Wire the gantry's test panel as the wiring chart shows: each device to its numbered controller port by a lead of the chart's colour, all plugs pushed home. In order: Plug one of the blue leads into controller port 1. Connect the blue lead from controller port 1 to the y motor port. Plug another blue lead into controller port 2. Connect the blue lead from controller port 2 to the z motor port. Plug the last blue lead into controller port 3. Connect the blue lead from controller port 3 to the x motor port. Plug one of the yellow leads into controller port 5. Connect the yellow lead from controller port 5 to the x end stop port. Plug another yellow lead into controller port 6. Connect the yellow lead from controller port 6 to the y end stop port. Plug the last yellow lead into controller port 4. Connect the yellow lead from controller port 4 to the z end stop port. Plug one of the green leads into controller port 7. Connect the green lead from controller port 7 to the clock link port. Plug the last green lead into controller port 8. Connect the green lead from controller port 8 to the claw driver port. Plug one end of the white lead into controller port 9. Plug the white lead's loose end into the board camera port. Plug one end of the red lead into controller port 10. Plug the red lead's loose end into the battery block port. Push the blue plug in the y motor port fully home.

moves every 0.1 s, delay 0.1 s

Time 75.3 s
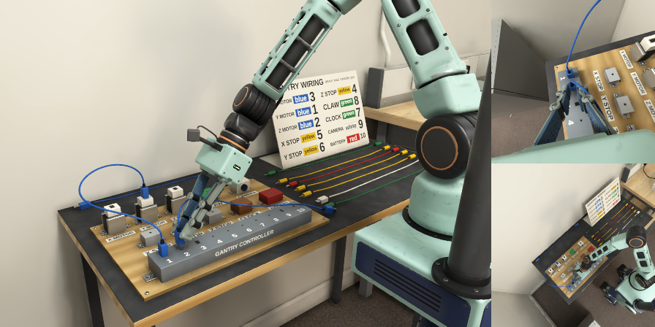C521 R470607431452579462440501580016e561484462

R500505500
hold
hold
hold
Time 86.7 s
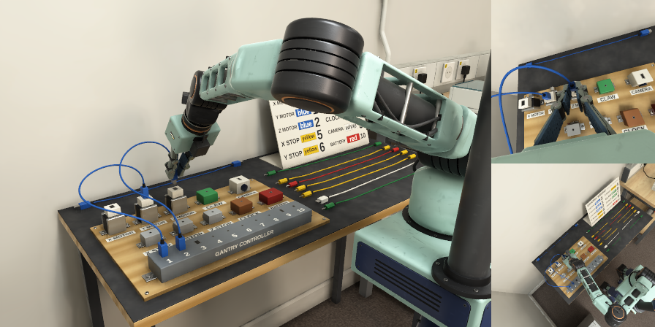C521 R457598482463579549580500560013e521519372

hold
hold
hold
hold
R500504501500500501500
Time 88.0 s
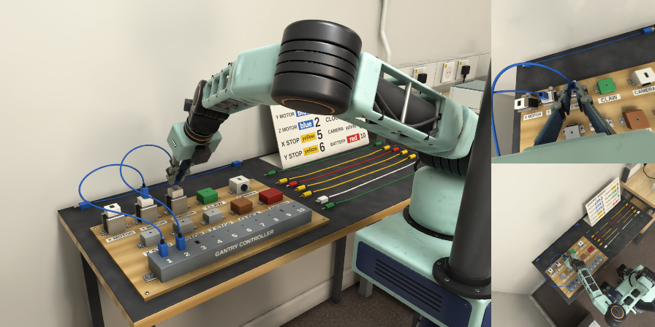C521 R457601483462577551580500560013e520520373

R499502501
R499498502
R499497502
hold
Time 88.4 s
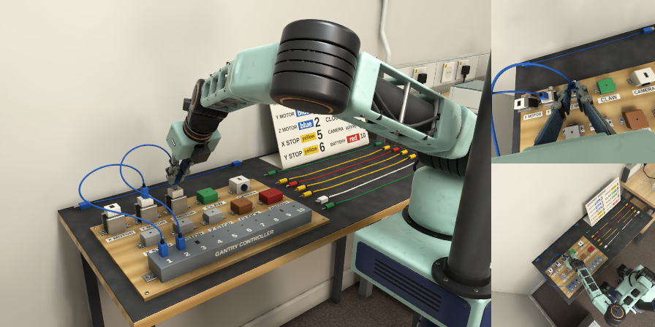C521 R457601483463578550580500560013e520519373

R500501500e499504499
R500504500
R500506500
R500507500
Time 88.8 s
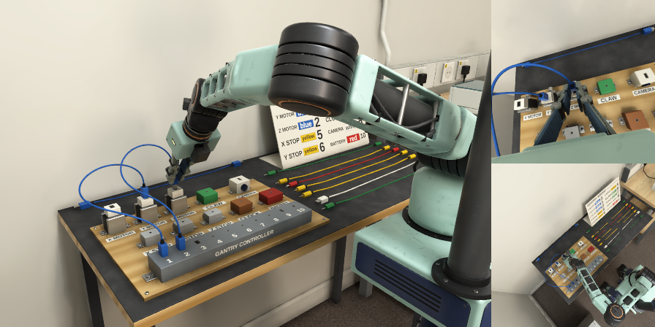C521 R457601483463578550580500560013e520520373

R499508500
hold
hold
R501502498
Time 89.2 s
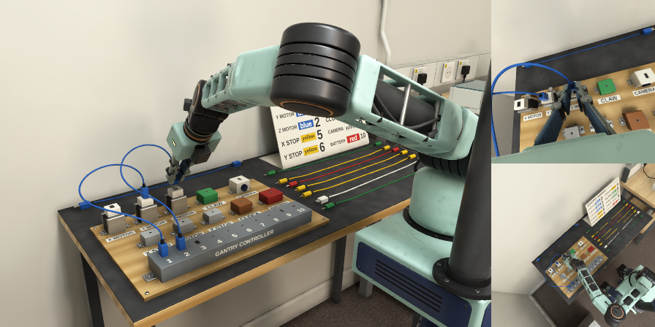C521 R457601483462577551580500560013e520520373

R502498497
R502497497
hold
R500502500
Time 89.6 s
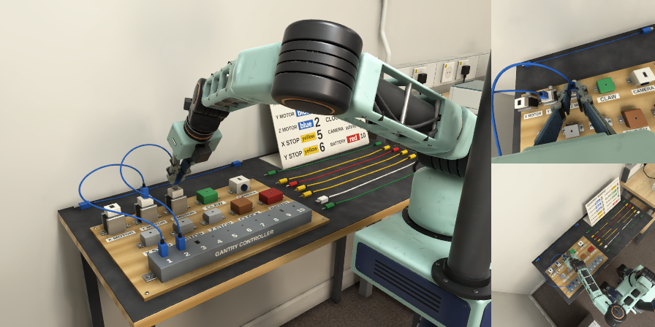C521 R457600482462578550580500560013e521519372

R500505500
R500506500
R500506500
R500505499
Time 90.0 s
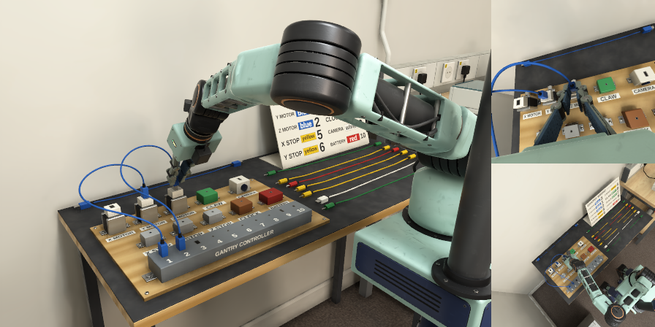C521 R457601482462578550580500560013e520520373

R500504499
hold
hold
R500508500
R500513500
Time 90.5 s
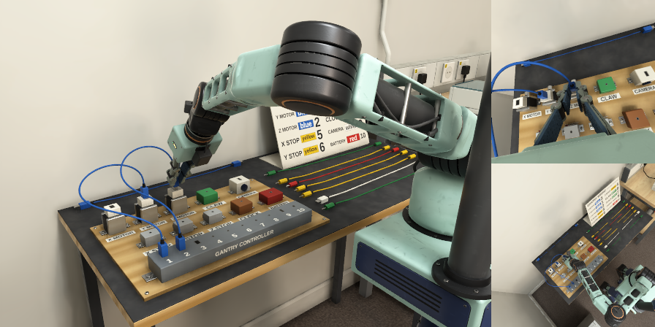C521 R457602482462578550580500560013e520520373

R500515500e495508501
R500517500
R499518500
R500514499
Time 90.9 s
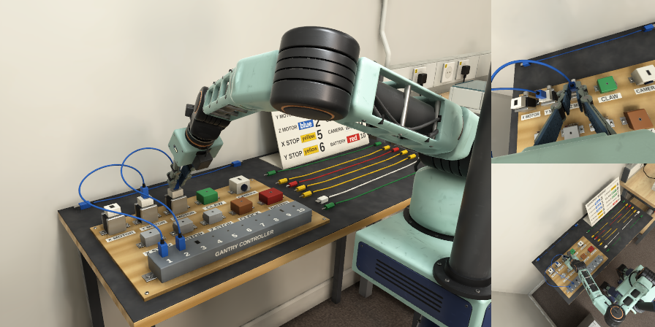C521 R457604482461577551580500560014e519522372

hold
hold
R500507500
R500502500498500498510
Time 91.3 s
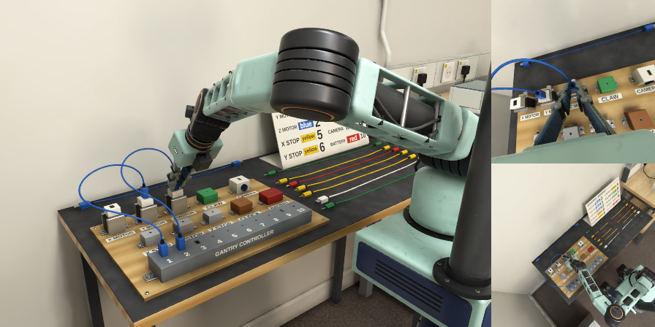C521 R457604482461577551580500560013e519522372

R500501500
R500500500
hold
hold
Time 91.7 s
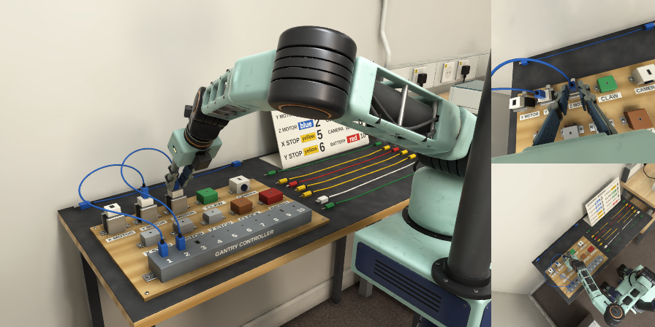C521 R457604482463578550580500560023e519521373

Re502489506
Re505478512
Re507475514
R500500500e507476516
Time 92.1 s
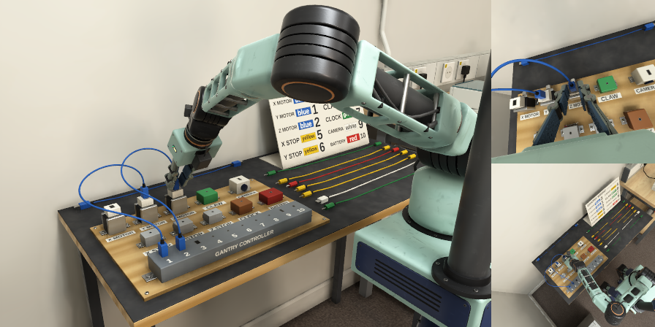C521 R457604482462578550580500560023e520516375

R501499500e507478515
R504491494
R509482487
R513474481500500501500
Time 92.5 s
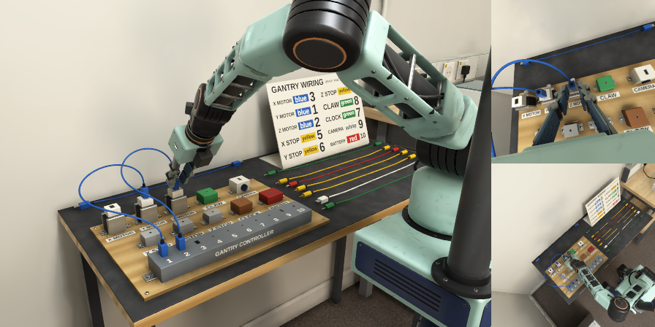C521 R458601481462578550580500560023e524507380

R516469478
R517466477501500500500e530494469
R517466477501501500500
R511478485e521495483
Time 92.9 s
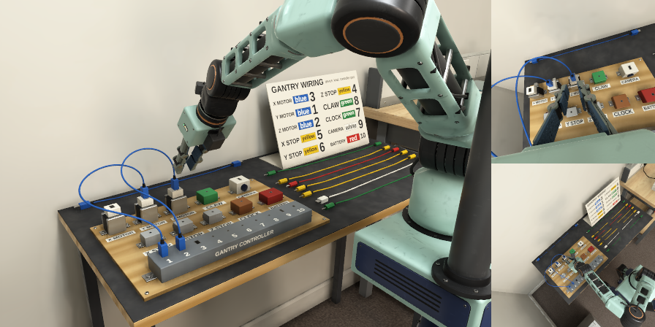C521 R466587471461577551580500561023e536501370

R504492496e510490501
R500500501500500499504e505489509
R500490500498502501500e505492505
R500473499494505502500e507493502
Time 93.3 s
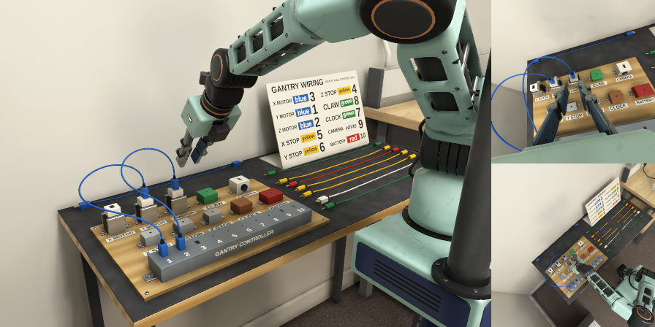C521 R468583469462577551580501560027e543497368

R495466506488509503500e501487517
R487469520482514505500
R479478534477518507500
R475488540474519507500
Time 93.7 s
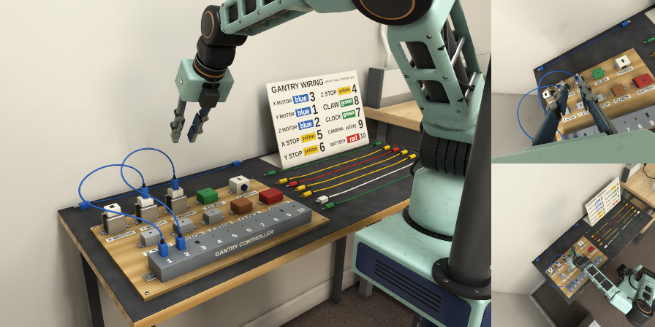C521 R464570474465585540589517543027e542493375

R474494542473520508500e462506570
R472497542473520509500e465513572
R472500542473520510500e471518576
R473502541473520510500e479521578
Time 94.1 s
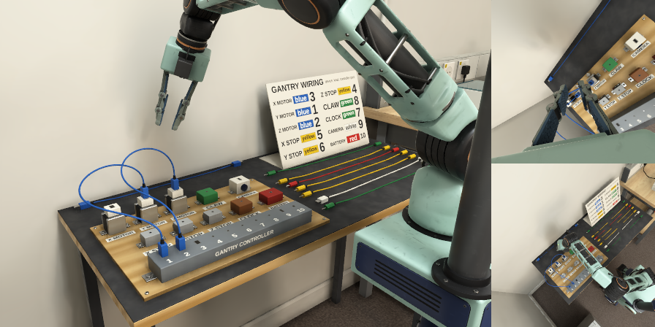C521 R451567492465593514593535503027e525496404

R473505538472520510500e486526576
R472510535472521510500
R472518525473521509500
R472524513473521510500
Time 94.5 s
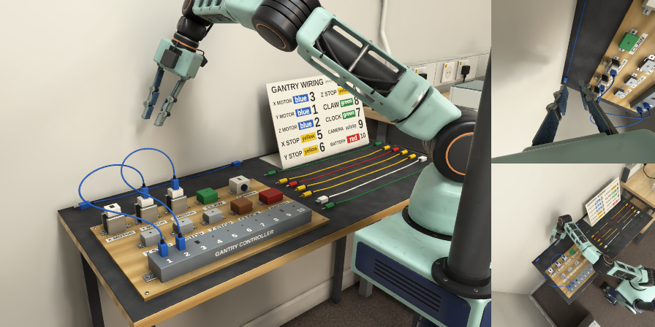C521 R440571508455588488583536458027e517508438

R470529502473521510500
R469532494473520510500
R466536489475520509500
R465538487479517507500e491525505
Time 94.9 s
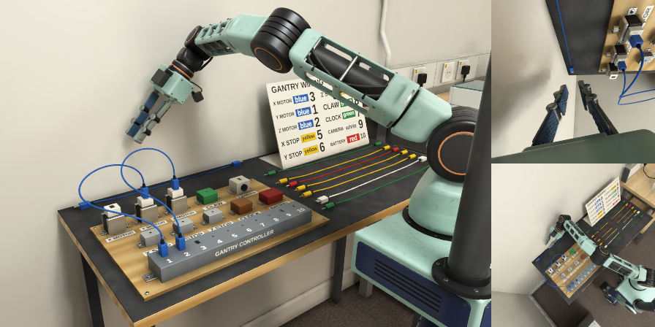C521 R427584507439574470561520423027e516519454

R461541483483513506500e488531502
R458544483489509504500
R460544483494506503500
R466542485
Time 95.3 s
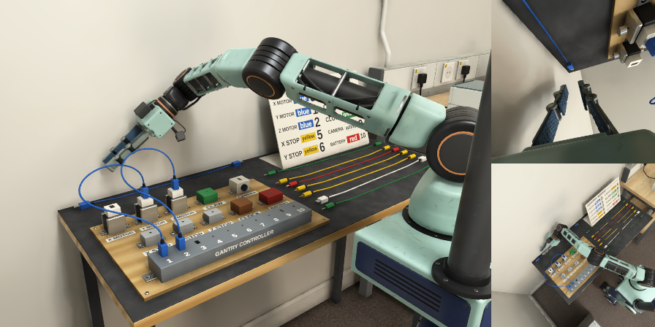C521 R410601500430563466546504411027e512533456

R475536490
R484529495
R492518498
R497508498
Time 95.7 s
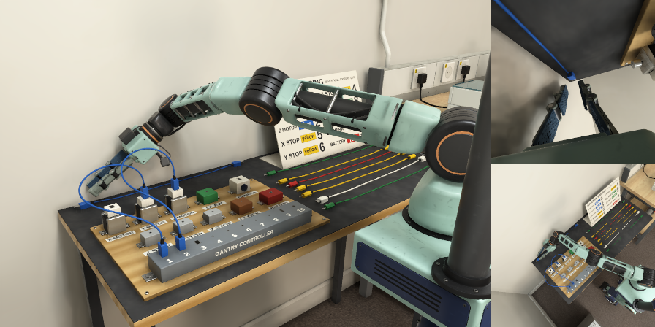C521 R402615496429562466545503411027e510547459

hold
hold
R499501500499500500500
R496506498498501503500
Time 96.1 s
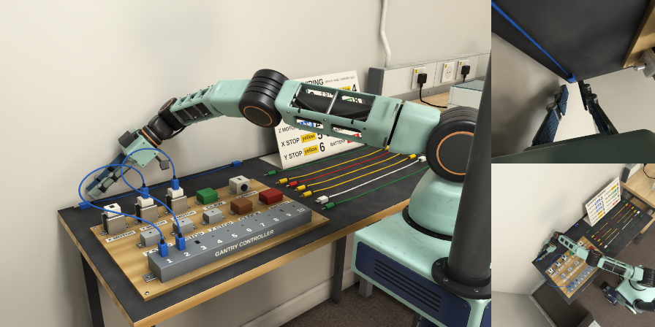C521 R401616496428561467545504411027e510548459

R493512497497503505500
R492513497497503505500
R494511498498502504500
R496510499
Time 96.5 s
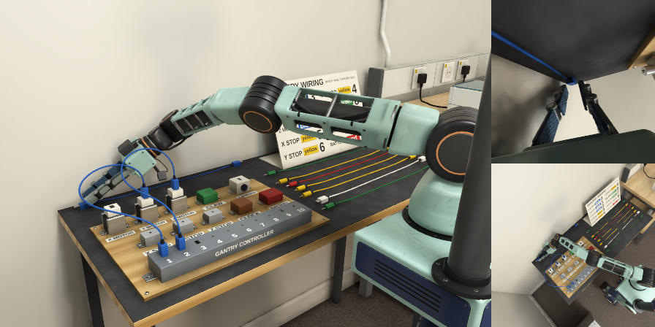C521 R398621495424555467542502409027e510551459

R498508499
R499504499
hold
hold
R499501500500500500473
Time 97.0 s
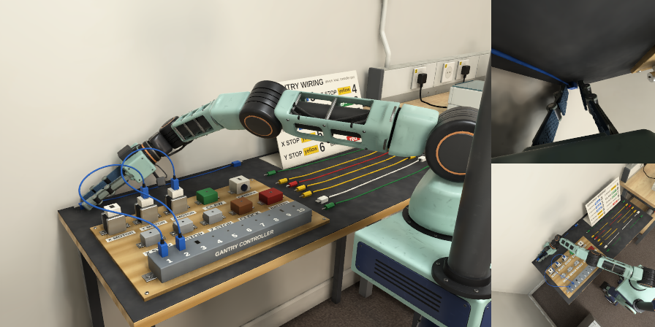C521 R398623494423554467541503409027e510554460

hold
hold
hold
hold
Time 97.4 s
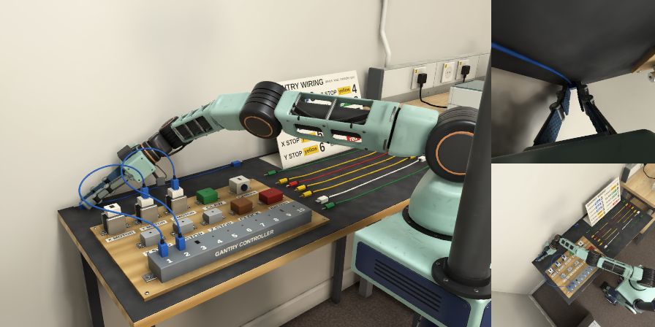C521 R397623494423554467541503409017e510554460

hold
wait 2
R502484500501499500500e497489492
R505467500e497473490
R508450500502498501500e500461491
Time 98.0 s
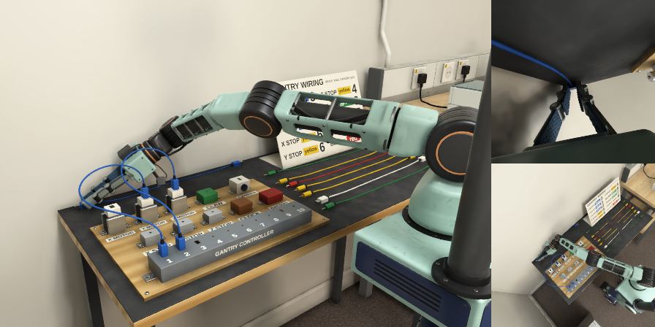C521 R398621494423554467541503409016e509552459

R511443502502497502500e503460493
R515439504503496501500e506460494
R517439505503495501500e510463496
R521441505504494502500e511466497
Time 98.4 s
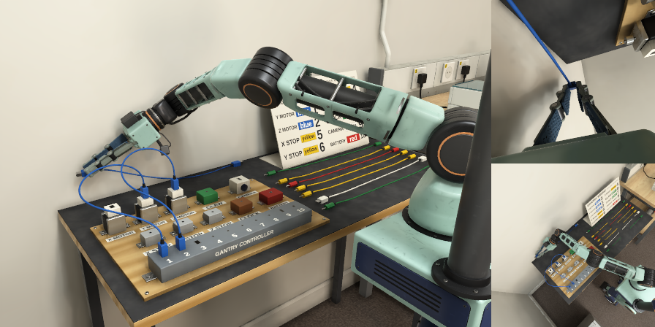C521 R402597495423554466544507411016e511534455

R526443506505493503500
R530451503509489505500
R534459502513485507500
R537470500517480509500
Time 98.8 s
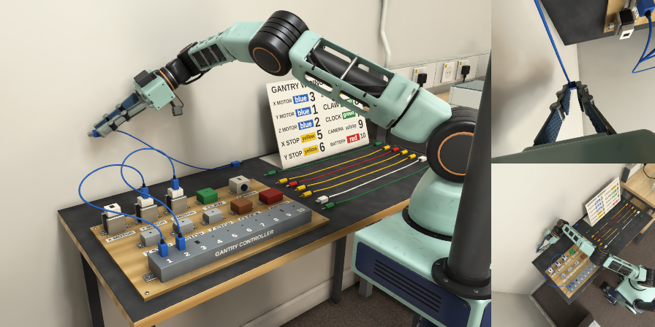C521 R413573498424553463553519417016e516519453

R540478498520476511500
R543486496521474512500e510488504
R545491494522473512500e508489501
R547494491523473512500e509487499
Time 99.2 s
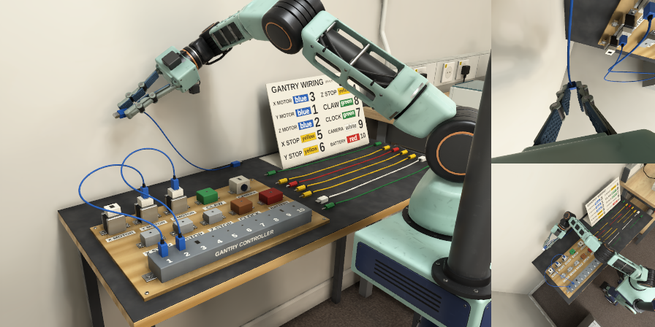C521 R431562497428552454570549447016e522510454

R547494490522473512500e510486497
R545495487522473511500e509485494
R542498485522473511500e513481492
R538501480523473512500e516477489
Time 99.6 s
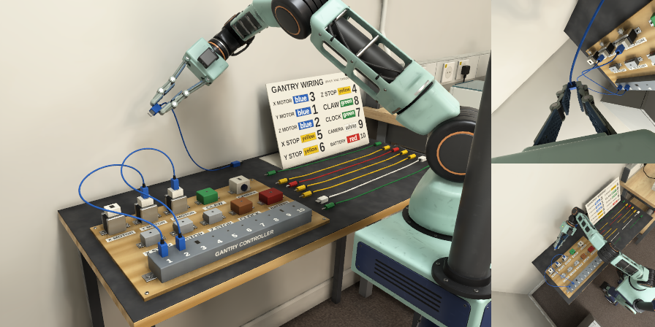C521 R451559494437556446568573496016e526503452

R533504475523473512500
R525509468523474511500
R519514462523473511500
R514519459523473511500
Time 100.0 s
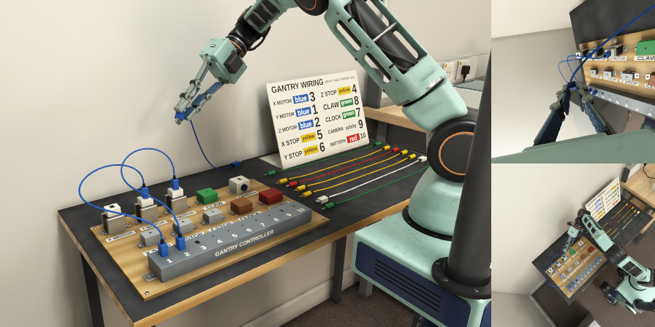C521 R466561483447563443545578545016e533492444

R510523457523474511500e511482466
R508526455523474512500e513483465
R507529456522474512500e515484470
R507533459522474512500e516486474
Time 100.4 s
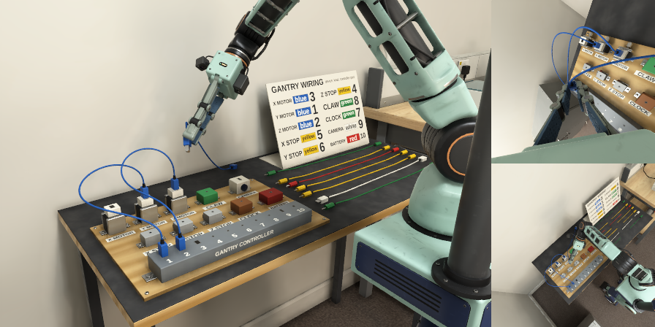C521 R471571464455573448506561579016e539484429

R507536462523475512500e516488477
R507538464523475512500
R507539466521476511500
R506539472518480509500
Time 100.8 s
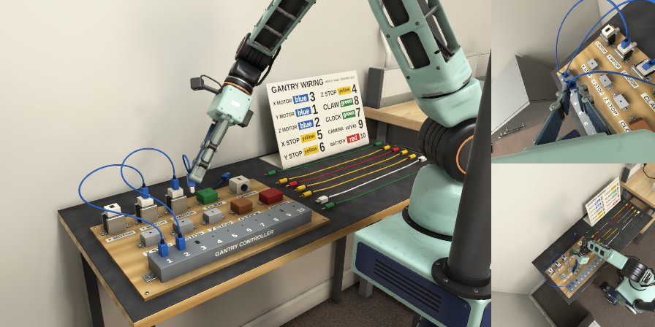C521 R475586447459580457463529588016e546478420

R505535480514485507500
R504528488509491504500
R502520495504496502500e489506497
R501510499
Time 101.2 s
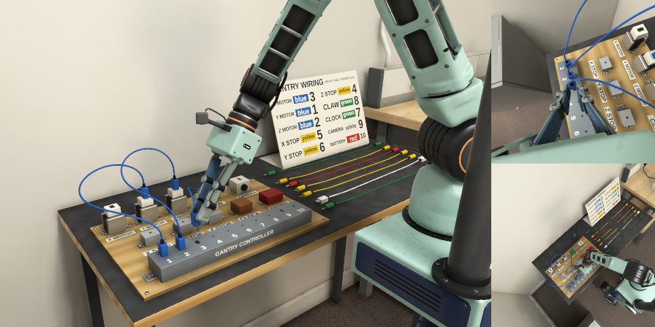C521 R477602437459584464441505581016e545478417

R500503500
hold
hold
R500504500501500500500
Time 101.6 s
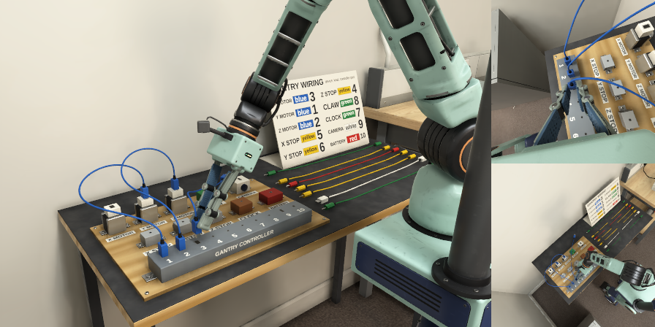C521 R478604437458584465440504580016e543480417

R500507500502500501500
R499507500
R500506500
R500506500
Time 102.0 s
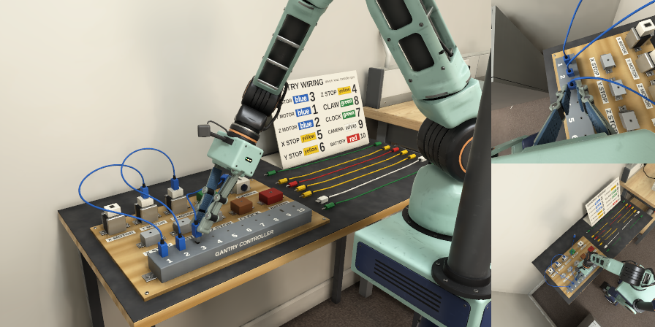C521 R477607437458584466440502580016e542480417

R500506500
R500505500
hold
hold
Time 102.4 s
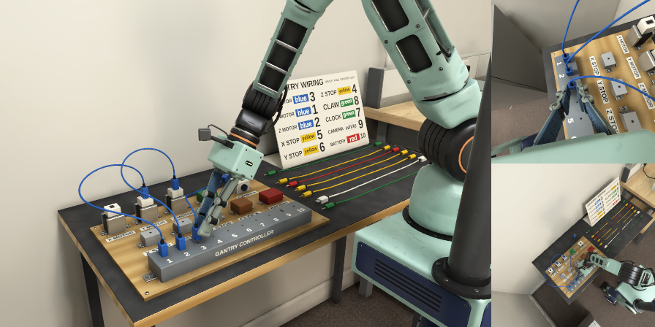C521 R478609437457584466440502580016e540481417

hold
hold
hold
R500505500
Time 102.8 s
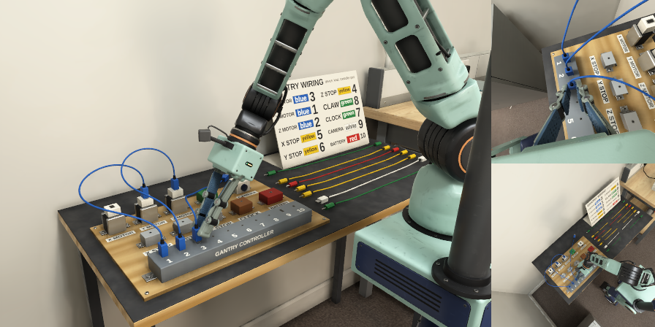C521 R478609437457584466440502580016e540481417

R500509500
R500512500
R499514500
R499511500
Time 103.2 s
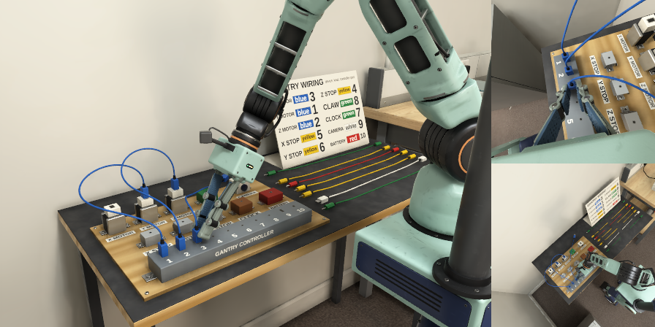C521 R478611437457583466440502580016e539482418

hold
hold
R500505500
R500501500501500498510
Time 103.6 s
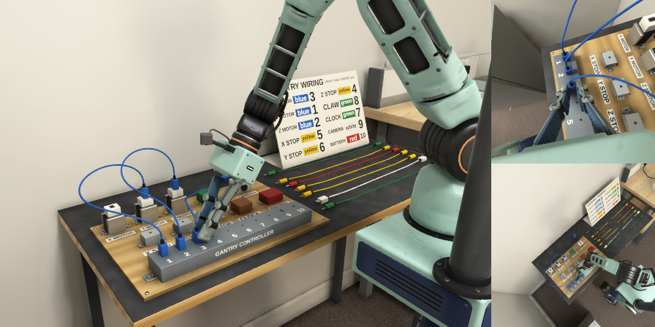C521 R478611437456583465440502580016e538483418

R500500500501500498508
hold
hold
R501498501
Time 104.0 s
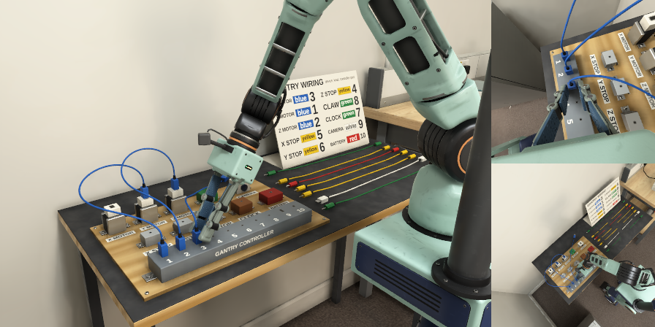C521 R478611437458584466440502580024e539482418

R505491505
R509483511501500501500
R509478522504499500500e516491500
R507478533507498497500e512493498
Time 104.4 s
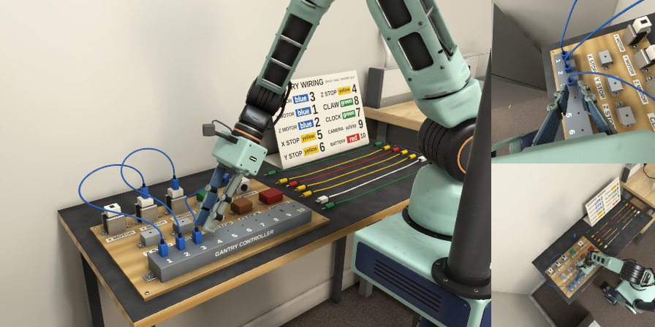C521 R480605441457584467440500580024e543480418

R501483544511498494500e503499498
R496487553515497493500e493504496
R494491557518497492500e484509495
R493493559519497492500e479512495
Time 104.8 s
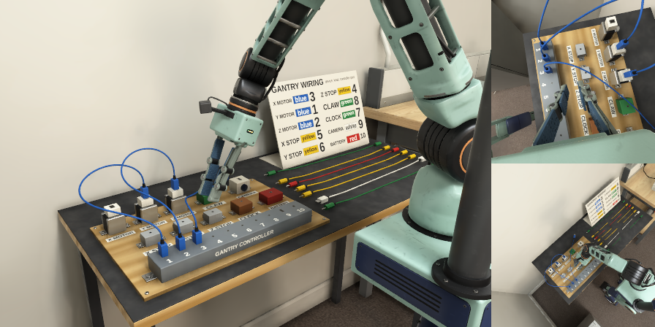C521 R480598461465592482436491576024e545479417

R492495560519497491500e475517496
R492498560519497491500e472520498
R492502560519496492500e470523500
R492504559519496492500e470526501
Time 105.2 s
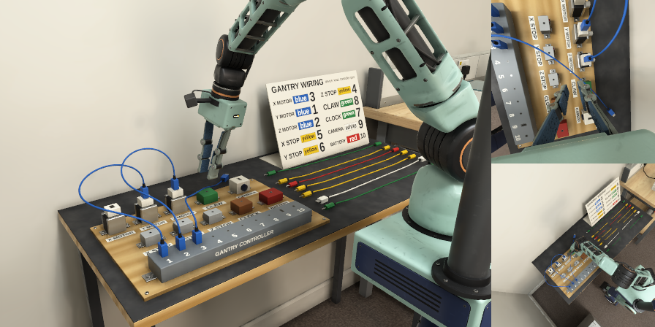C521 R476596487478597508430479568024e534486416

R493506557519497492500e471528502
R493506555519497493500e473529503
R494506547516497494500
R495504537512498495500
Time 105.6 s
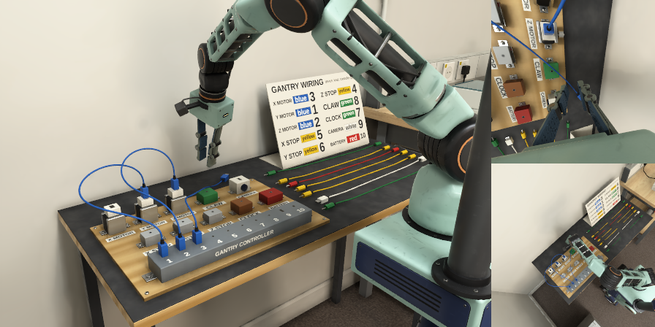C521 R472599512488594532424470558024e521498418

R497502520507499497500
R499502506
hold
hold
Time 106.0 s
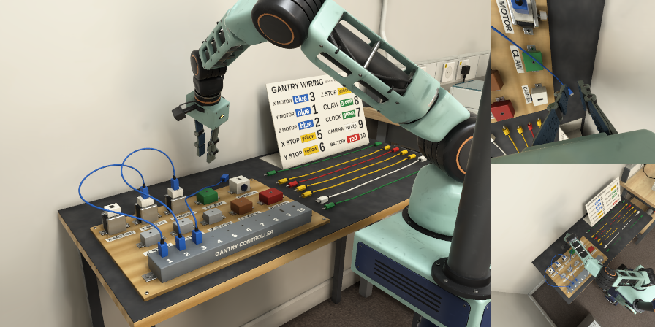C521 R471600519491591540422468554024e517504419

R504506505504498494500
R509512510508496488500
R512518514511495482500
R515520516513494479500e475544485
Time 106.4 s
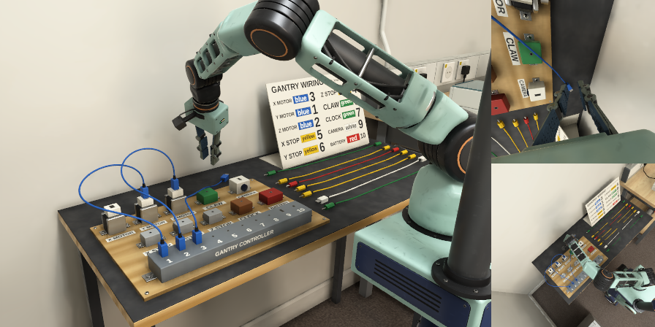C521 R474603522499588547416474548024e514508417

R515522516513493478500e476551483
R512521513512493480500
R509520509511495483500
R505517505508496487500
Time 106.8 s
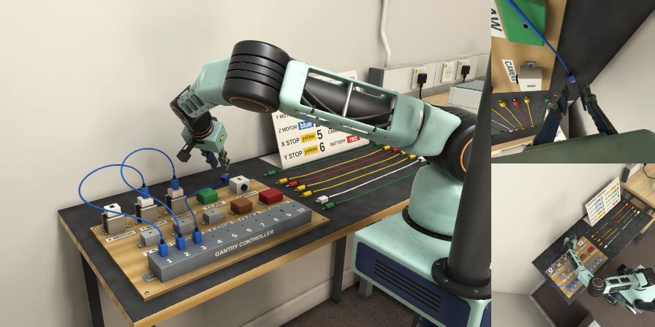C521 R480613529520574564407494536024e504529411

R503510502505498493500
R501502501502499498500
R500500500
hold
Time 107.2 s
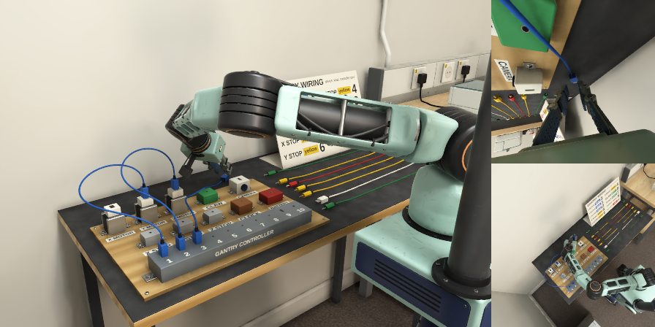C521 R481616530524568569406500533024e501539408

hold
hold
R500505504501499500500
R500510507502498499500
R500512507502498499500
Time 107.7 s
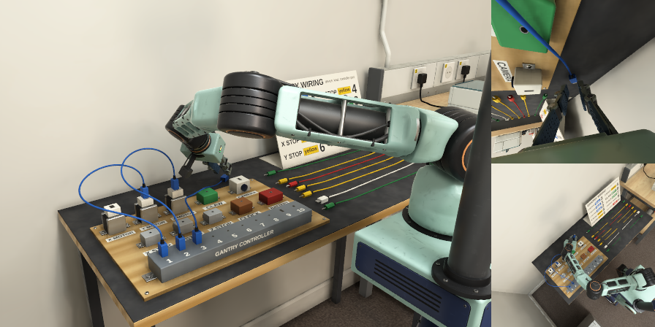C521 R480617530524568570405500533024e501540408

R500511505
R501510504501499500500
R501508503
hold
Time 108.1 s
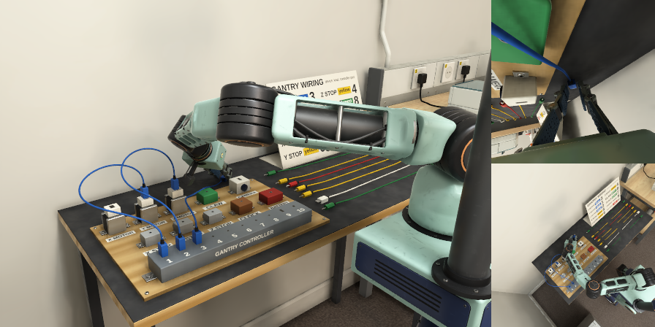C521 R481622533523566572405500531024e500544410

hold
R500500500500500500476
hold
hold
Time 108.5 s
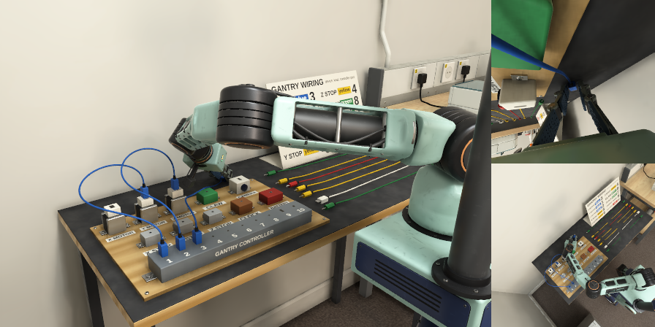C521 R481623533523566572405500530022e500544410

hold
hold
hold
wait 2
R498483496495502504500
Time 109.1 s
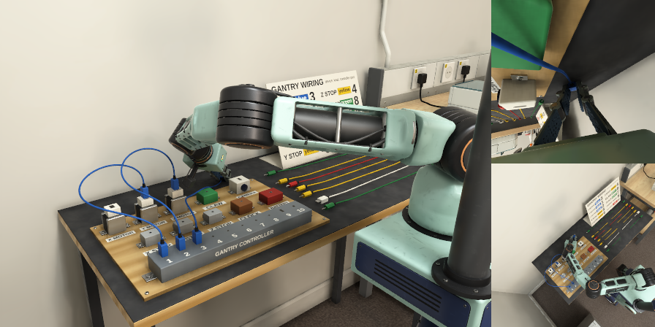C521 R481623533523566572405500530016e500544410

R496465491489504508500e509454511
R496451487482507513500
R495445484477509517500
R495442481474511519500e535433537
